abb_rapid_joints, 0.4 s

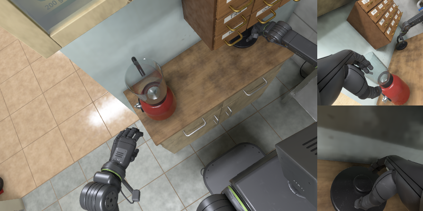R joints 23 47 -24 86 -148 47 -123, 610 -369 864, 29 30 -91, 86 -49 12, 69, tips 13 -1 104, 20 80 105, 5 80 105, -9 33 55, -18 33 50. L joints 146 104 -110 128 119 -68 -16, 364 295 1197, 25 -27 -93, -62 69 -37, 40, tips 13 -13 104, 17 -66 105, 4 -66 105, -10 -66 102, -23 -68 92. Torso joints 743. Camera 186 174 1869, 34 1 -94, -52 -83 -19
T_ROB_R: MoveAbsJ [23.0,47.1,-23.5,86.5,-147.6,46.6,-123.3], vmax, fine, tool0;
T_ROB_R: g_MoveTo 68.7;
T_ROB_R: Set_thumb [13.0,-1.0,104.3];
T_ROB_R: Set_index [19.5,80.0,105.3];
T_ROB_R: Set_middle [5.4,80.4,105.3];
T_ROB_R: Set_ring [-8.5,33.3,55.3];
T_ROB_R: Set_little [-17.9,33.0,50.1];
T_ROB_L: MoveAbsJ [145.8,104.4,-110.0,128.4,119.4,-67.9,-15.9], vmax, fine, tool0;
T_ROB_L: g_MoveTo 40.1;
T_ROB_L: Set_thumb [12.8,-12.9,103.9];
T_ROB_L: Set_index [17.5,-65.7,105.2];
T_ROB_L: Set_middle [3.6,-65.6,105.1];
T_ROB_L: Set_ring [-10.5,-66.3,102.4];
T_ROB_L: Set_little [-23.1,-67.8,91.6];
Set_torso [742.6];

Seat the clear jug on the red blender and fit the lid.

T_ROB_R: MoveAbsJ [30.1,43.9,-27.0,76.4,-140.5,48.0,-129.5], vmax, fine, tool0;
T_ROB_R: g_MoveTo 66.5;
T_ROB_R: Set_thumb [13.0,-0.3,104.2];
T_ROB_R: Set_index [19.5,78.9,105.3];
T_ROB_R: Set_middle [5.4,78.8,105.3];
T_ROB_R: Set_ring [-8.6,33.8,54.8];
T_ROB_R: Set_little [-17.7,33.0,49.9];
T_ROB_L: MoveAbsJ [145.8,104.5,-109.9,128.4,119.4,-68.0,-15.9], vmax, fine, tool0;
T_ROB_L: g_MoveTo 40.2;
T_ROB_L: Set_thumb [12.8,-13.0,103.9];
T_ROB_L: Set_index [17.4,-66.0,105.2];
T_ROB_L: Set_middle [3.6,-66.0,104.9];
T_ROB_L: Set_ring [-10.4,-66.5,102.4];
